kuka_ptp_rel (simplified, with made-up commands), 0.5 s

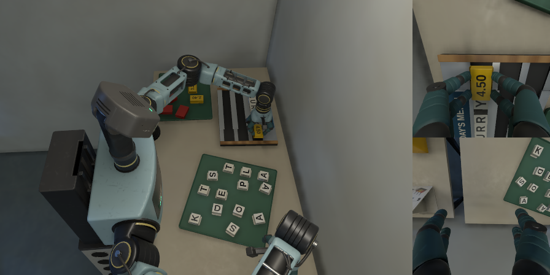R joints 121 60 -96 106 111 -106 -42, 427 -262 302, 0 0 -100, 0 100 0, 112, tips 19 -66 131, 19 66 131, -19 66 131, -19 -66 131. L joints 83 59 -93 82 88 -81 19, 522 367 55, 0 0 -100, -100 6 0, 30, tips 19 23 130, 19 -23 131, -19 -23 131, -19 23 131. Torso joints 682. Base. Camera 225 -491 1162, 5 60 -80, 100 -8 0

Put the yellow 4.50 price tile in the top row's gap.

L: PTP_REL {A1 -2.10, A2 -0.62, A3 -0.30, A4 -0.88, A5 -0.70, A6 2.25, A7 -0.10}
L: GRIP(15.1)
